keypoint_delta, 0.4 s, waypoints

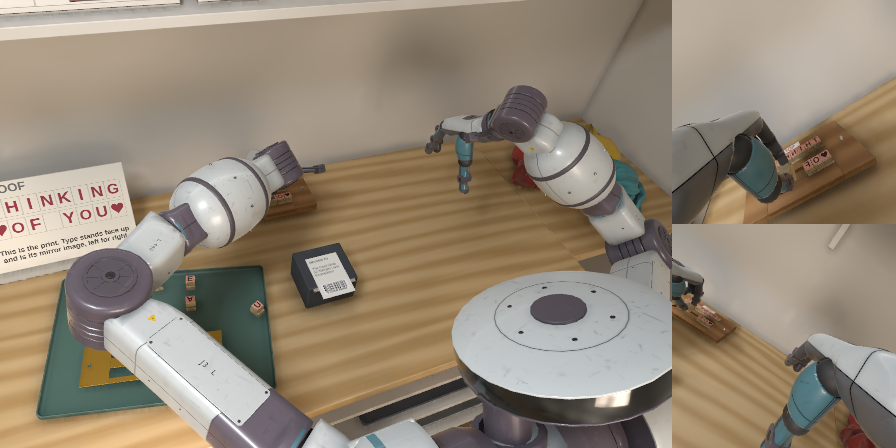R 356 772 950, 0 100 0, -39 0 92, 119, tips 21 -14 152, 30 130 154, 6 130 155. L -70 926 977, -5 99 12, 40 13 -90, 4, tips 21 -40 152, 24 -74 154, 9 -56 79. Base. Camera 1018, 9 72 69, 99 -12 0

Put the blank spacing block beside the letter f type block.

R500500499500500501500500501i500500500m500500500 L503515518496498510497498501t501487496i502514495m500500500 B500500500
